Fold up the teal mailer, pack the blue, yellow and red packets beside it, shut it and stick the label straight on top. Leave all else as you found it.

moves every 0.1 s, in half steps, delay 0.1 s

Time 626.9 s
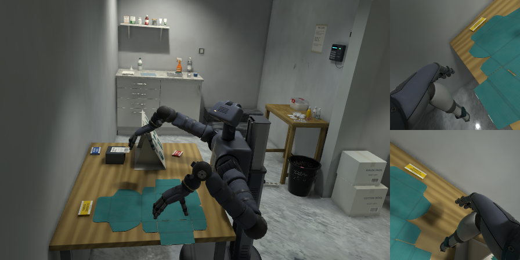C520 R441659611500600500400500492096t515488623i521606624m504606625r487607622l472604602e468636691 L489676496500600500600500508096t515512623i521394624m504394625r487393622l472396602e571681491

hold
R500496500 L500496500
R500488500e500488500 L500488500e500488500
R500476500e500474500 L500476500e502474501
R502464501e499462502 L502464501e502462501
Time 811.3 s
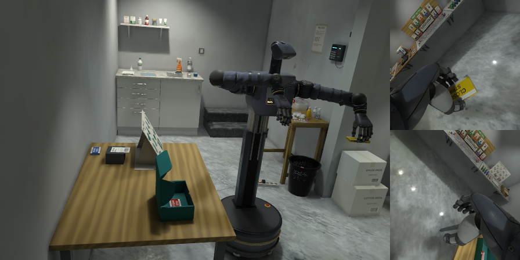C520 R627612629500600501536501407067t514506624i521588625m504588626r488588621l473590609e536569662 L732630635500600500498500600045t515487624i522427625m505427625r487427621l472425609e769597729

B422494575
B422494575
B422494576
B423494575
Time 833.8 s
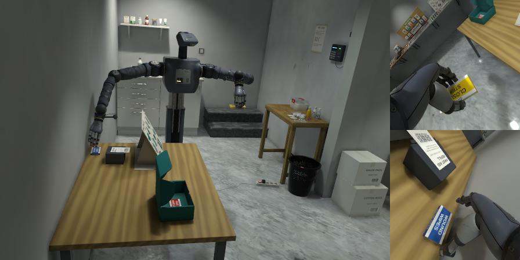C520 R349697707479598495521500402096t515480619i521610623m504614621r488614618l472611597e358602796 L581630757500600500494500600045t516487625i521427625m504427625r487427621l472430609e614597853

R499540497i500504497
R499554497500498500500i500504497 Lt499488498
R499552497i500504497
R501546498i500504497
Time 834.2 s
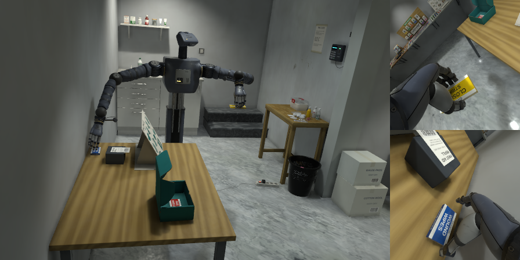C520 R349703707480598495522500402096t515480619i521610623m504614621r488614618l472611597e360608795 L581630757500600500494500600045t515487625i521427625m504427625r487427621l472430609e614597853

R500536500i500503497
R500524500
hold
Ri500502499
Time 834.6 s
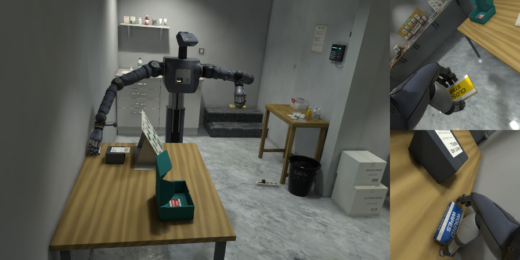C520 R349711707480598495522500402096t515480619i521611621m504614621r488614618l472611597e364616794 L581630757500600500494500600045t515487624i521427625m504427625r487427621l472430609e614597853

hold
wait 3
R499498502
hold
R499498502
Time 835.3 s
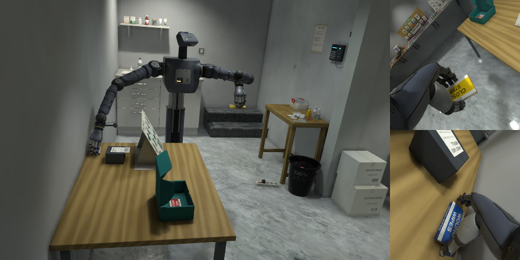C520 R349712707480598495522500402096t515480619i521614620m504614621r488614618l472611597e364616794 L581630757500600500494500600045t515487624i521427625m504427625r487427621l472430609e614597853

hold
hold
Rt500505503i500494503m500496503r500495503l500491506
hold
Rt500505503i500494503m500495503r500495503
